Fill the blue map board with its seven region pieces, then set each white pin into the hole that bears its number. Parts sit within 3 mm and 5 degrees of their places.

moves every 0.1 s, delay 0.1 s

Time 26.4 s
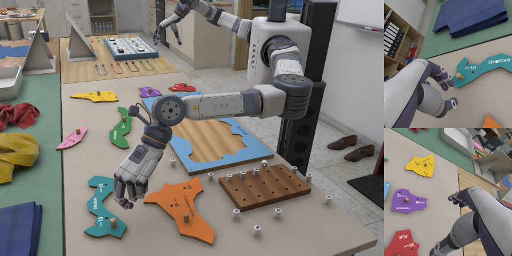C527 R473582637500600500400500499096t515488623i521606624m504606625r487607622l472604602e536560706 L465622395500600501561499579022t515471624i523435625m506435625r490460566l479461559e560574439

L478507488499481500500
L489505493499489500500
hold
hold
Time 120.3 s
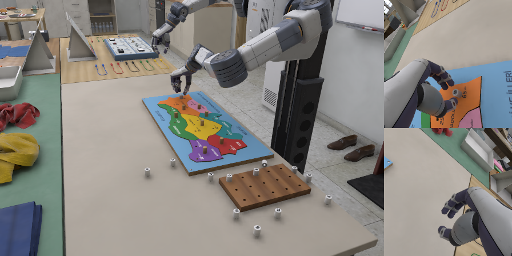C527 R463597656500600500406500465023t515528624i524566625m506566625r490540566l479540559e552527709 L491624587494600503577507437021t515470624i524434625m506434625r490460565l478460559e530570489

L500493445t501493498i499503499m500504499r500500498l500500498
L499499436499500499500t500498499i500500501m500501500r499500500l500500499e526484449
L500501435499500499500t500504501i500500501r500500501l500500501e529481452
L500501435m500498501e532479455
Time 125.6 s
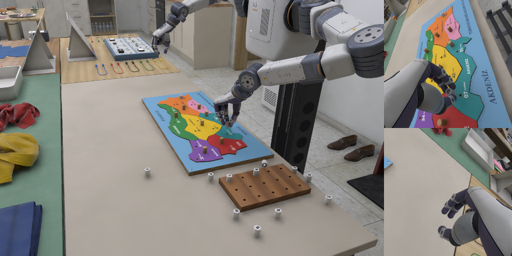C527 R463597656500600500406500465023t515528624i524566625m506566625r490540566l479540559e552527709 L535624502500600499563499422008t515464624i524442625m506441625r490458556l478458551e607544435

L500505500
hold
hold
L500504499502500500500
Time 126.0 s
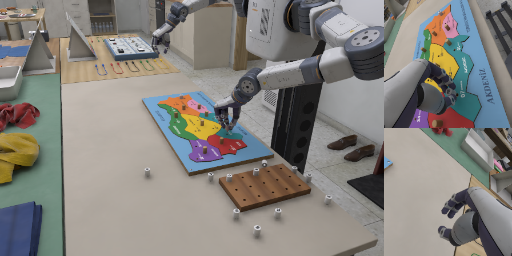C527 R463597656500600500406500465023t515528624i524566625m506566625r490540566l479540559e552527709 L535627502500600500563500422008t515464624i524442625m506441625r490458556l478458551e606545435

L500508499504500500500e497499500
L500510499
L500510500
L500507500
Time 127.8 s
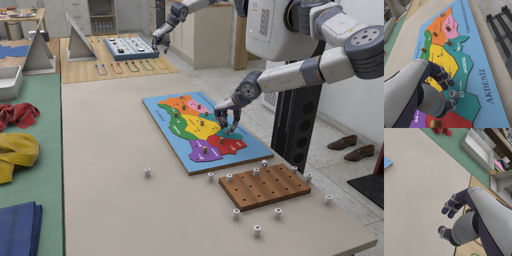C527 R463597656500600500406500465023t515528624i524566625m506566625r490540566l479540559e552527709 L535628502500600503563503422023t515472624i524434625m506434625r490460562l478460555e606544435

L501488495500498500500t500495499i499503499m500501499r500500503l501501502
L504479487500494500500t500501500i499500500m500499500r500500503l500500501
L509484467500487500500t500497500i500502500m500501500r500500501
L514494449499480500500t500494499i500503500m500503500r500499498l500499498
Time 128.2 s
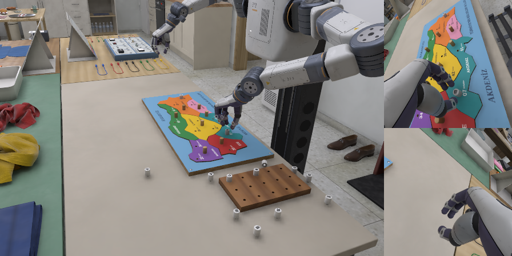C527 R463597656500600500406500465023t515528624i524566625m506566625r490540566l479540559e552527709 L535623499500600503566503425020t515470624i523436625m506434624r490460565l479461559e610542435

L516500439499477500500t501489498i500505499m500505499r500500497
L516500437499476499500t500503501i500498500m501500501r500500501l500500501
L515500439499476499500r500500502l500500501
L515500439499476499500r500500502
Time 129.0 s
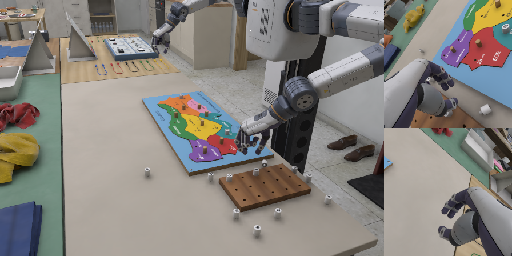C527 R463597656500600500406500465023t515528624i524566625m506566625r490540566l479540559e552527709 L547621449499600501598501483022t515472625i523435625m507435625r490460566l479461560e642534445

L504501484499493500500
L501500495
L500500500
hold
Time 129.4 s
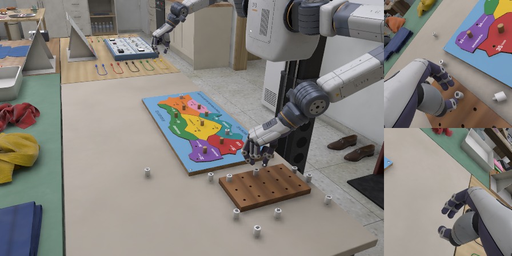C527 R463597656500600500406500465023t515528624i524566625m506566625r490540566l479540559e552527709 L549622440499600501600501495022t515472625i523435625m507435625r490460566l479461560e644534446

hold
hold
L499500501
hold
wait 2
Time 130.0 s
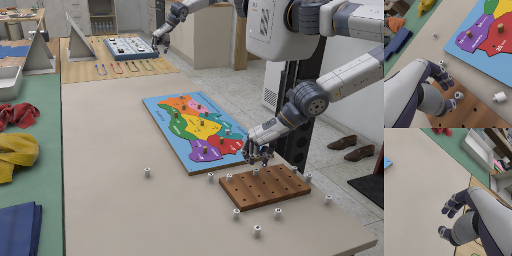C527 R463597656500600500406500465023t515528624i524566625m506566625r490540566l479540559e552527709 L549622440499600500600501495022t515472625i523435625m507435625r490460566l479461560e644534445

L500510500500501499500
L500520500t500493500i500504500m500505500
L499522500
L500518500i500504500m500505500
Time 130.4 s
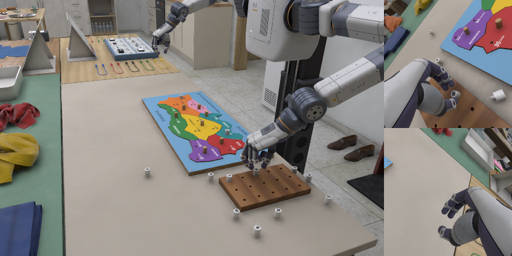C527 R463597656500600500406500465023t515528624i524566625m506566625r490540566l479540559e552527709 L549628440500600500600500494018t515469625i524436625m507437625r490460566l479461560e641534444

L500510500i500505500m500504500
Lt500496499i500501500m500501500
Lt501491497i500502499m500502499r500500498l500500498
Lt501487495i499503498m499504497r500500497
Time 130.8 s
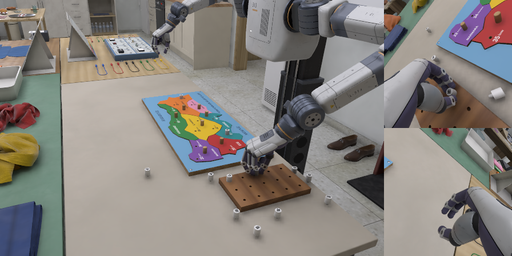C527 R463597656500600500406500465023t515528624i524566625m506566625r490540566l479540559e552527709 L549631440500600500600500494011t515466625i524440626m507440625r490460566l479461560e639535443

Lt501490497m499504498l500500497
L500500500t501490497i499505499m500505498r500500497l501500497
L500497500i499506498r500500497
L500485500t501490497m500505498l501500498
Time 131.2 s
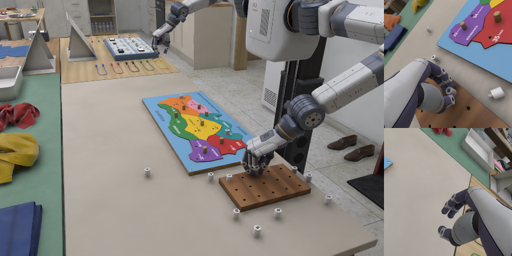C527 R463597656500600500406500465023t515528624i524566625m506566625r490540566l479540559e552527709 L549631440500600500600500494008t516463624i524439625m506441625r490460562l479460556e639535443

L498473503r500500497l500500498
L488473519l500500498
L476481536500500501500
L468491547501500501500r500499497l500499498
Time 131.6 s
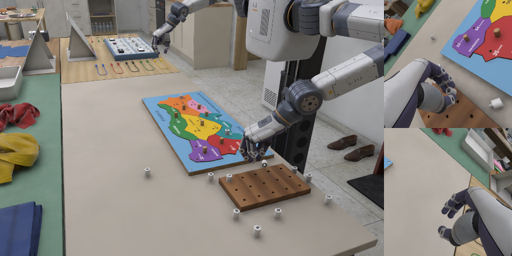C527 R463597656500600500406500465023t515528624i524566625m506566625r490540566l479540559e552527709 L546621446500600500600500494008t515463624i524439625m506441625r490460559l479460554e642534444

L464497553501500502500
L463500554501499502500
L464500554501499502500
L465500554501500502500t500489496r499499499l500499499e444511485
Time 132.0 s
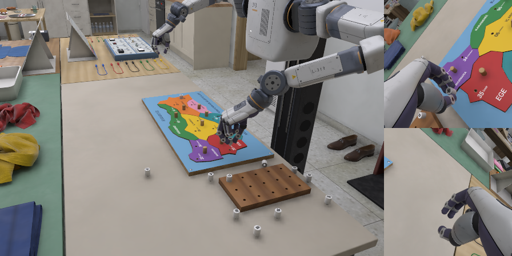C527 R463597656500600500406500465023t515528624i524566625m506566625r490540566l479540559e552527709 L531620468498600501600502494008t515463624i524439625m506441625r490459557l479459552e629537439

L464500555501500502500
L464499553501500502500
L465500554502500502500t501490497i499506498r500498499
L468502550
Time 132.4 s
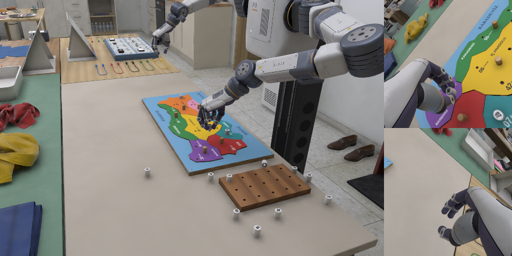C527 R463597656500600500406500465023t515528624i524566625m506566625r490540566l479540559e552527709 L516620492495600503600505494008t515463624i524439625m506441625r490458556l478458551e603543435

L473506542501499501500
L483513527e464515509
L493519511500500501500
L499515502
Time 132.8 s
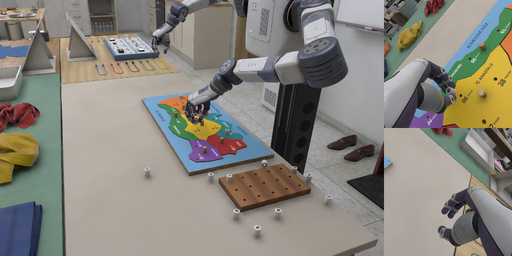C527 R463597656500600500406500465023t515528624i524566625m506566625r490540566l479540559e552527709 L506624508494600504600506495008t515463624i524439625m506441625r490457556l478458551e580552438

L501506500
hold
hold
L500504500
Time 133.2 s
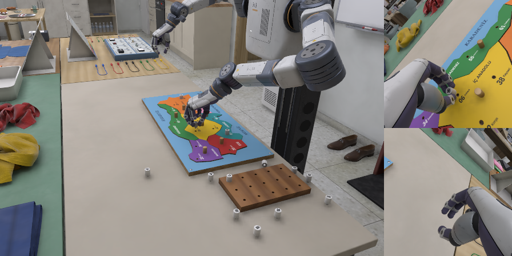C527 R463597656500600500406500465023t515528624i524566625m506566625r490540566l479540559e552527709 L506627508493600504600507495008t515463624i524439625m506441625r490457556l478458551e579554439

L501509500501500501500
L501511500
L500510500
L500506501
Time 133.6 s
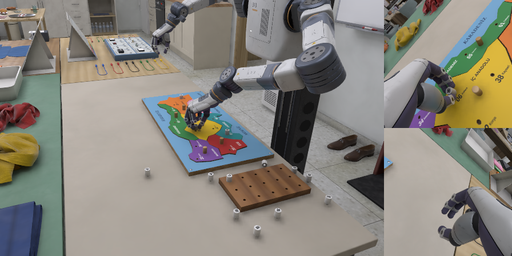C527 R463597656500600500406500465023t515528624i524566625m506566625r490540566l479540559e552527709 L507630508493600505600508495008t515463624i524439625m506441625r490457556l478458551e580556439

hold
L500500500
hold
Lt501492498i499505499m500504499
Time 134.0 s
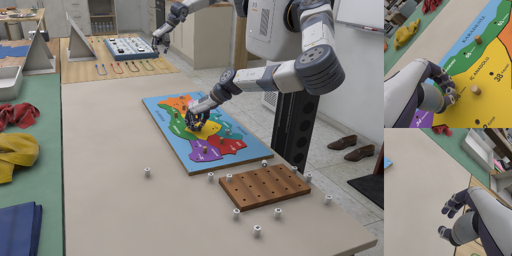C527 R463597656500600500406500465023t515528624i524566625m506566625r490540566l479540559e552527709 L506631508492600505600508495008t515463624i524439625m506441625r490457556l478458551e580557440

Lt500497499i500502499m500501499
L500499500t500501500i500499500m500499500
Lt500503500i500497500m500497500
L499498500t500505500i500495500m500495500
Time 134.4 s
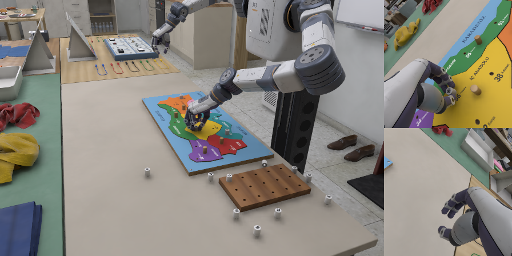C527 R463597656500600500406500465023t515528624i524566625m506566625r490540566l479540559e552527709 L507631508492600505600508495011t515465624i524439625m506440625r490457556l478458551e580556440

L500494500
L500490500t500505500i500498500r500501502l500501501
L500492500r500503503l500501504
L500497500t500503500m500499500r500501505l500501503
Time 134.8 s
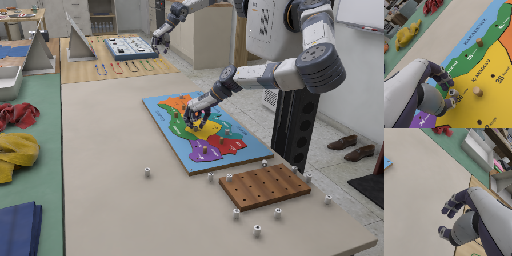C527 R463597656500600500406500465023t515528624i524566625m506566625r490540566l479540559e552527709 L506628508492600505600508495020t515470624i524434625m506436625r490458557l478459552e580555439

Lr500501504l501501505
Lr500499505l500500503
L500498499t500499500i500499500r500501506l501501505
L502488495t501500500i500500501r500500502l500500502
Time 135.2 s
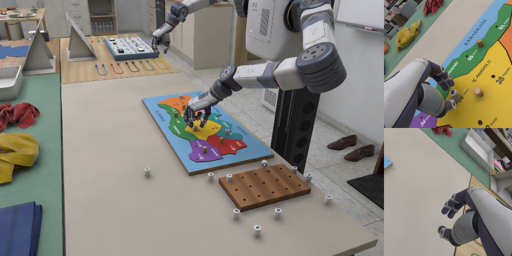C527 R463597656500600500406500465023t515528624i524566625m506566625r490540566l479540559e552527709 L506628508492600505600508495022t515472624i524435625m506435625r490459562l478460557e580555439

L504478487r500500502
L510483467499500499500r500500501l500500501e530476490
L516494449499500498500i500501500m500500501e545475490
L519500440499500498500e554480493
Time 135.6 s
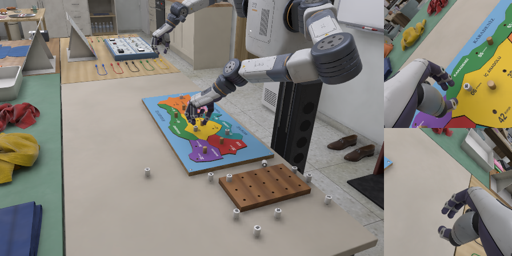C527 R463597656500600500406500465023t515528624i524566625m506566625r490540566l479540559e552527709 L509622498493600504600507495022t515472624i524434626m506435625r490459565l478460559e587549436

L520500437499500498500e551482498
L519500438499500498500e546484501
L519500438499500498500e542486503
L519500438499500498500
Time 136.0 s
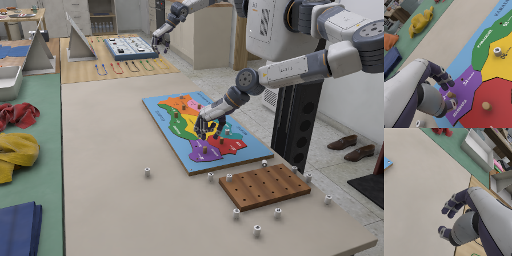C527 R463597656500600500406500465023t515528624i524566625m506566625r490540566l479540559e552527709 L517622471496600502600504495022t515472624i524435626m506435626r490459566l478461560e609541435

L519500439499500498500
L519500439499500498500
L518500441
L514502454499500499500
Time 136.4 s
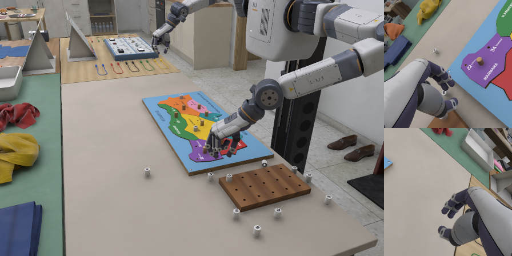C527 R463597656500600500406500465023t515528624i524566625m506566625r490540566l479540559e552527709 L525621444499600501600501495022t515472624i524435626m506435626r490459566l478461560e622538437

L511503468
L505502484499501499500
hold
L500500500
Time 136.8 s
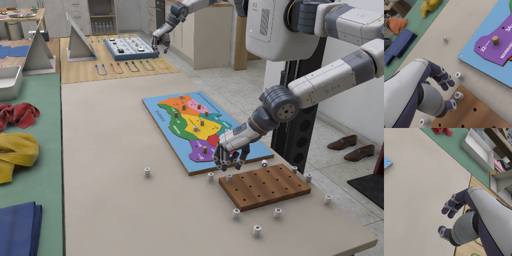C527 R463597656500600500406500465023t515528624i524566625m506566625r490540566l479540559e552527709 L529622432500600500600500494022t515472624i524435626m506435626r490459566l478461560e625538438

hold
L500502500
L500510500
L500518501t500496500i500506500m500506500
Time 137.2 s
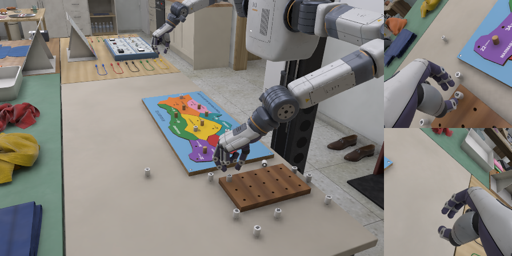C527 R463597656500600500406500465023t515528624i524566625m506566625r490540566l479540559e552527709 L529623432500600500600500494022t515472624i524435626m506435626r490459566l478461560e625538438

L500521501
L500518500t499496500i500506499
L500510500t499496500m500503499
Lt500496500i500502500m500502500
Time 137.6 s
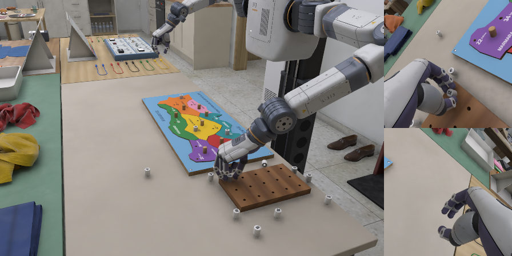C527 R463597656500600500406500465023t515528624i524566625m506566625r490540566l479540559e552527709 L529631433500600500600500494012t515468624i524441625m506440626r490459566l478461560e622539437

Lt500497499i499502500m500502499
Lt501493498i499505499m500504498r500500498l501500498
Lt501490496i499506497m500506497r500500497
Li499506498l501500497
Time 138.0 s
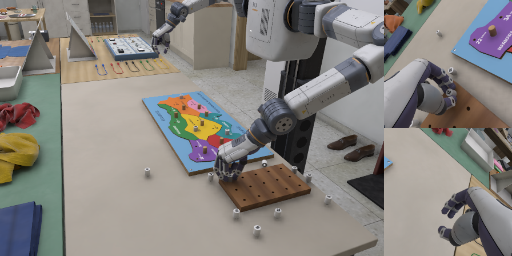C527 R463597656500600500406500465023t515528624i524566625m506566625r490540566l479540559e552527709 L529631432500600500600500494009t515466624i524442625m506442625r490459565l479461559e621539437

L500498500t501489497i499506498m500507498r500500497
L500487500t501491498m500506499r500500497l501500498
L499475503m500506498l500500498
L496473519r500500497l500500498
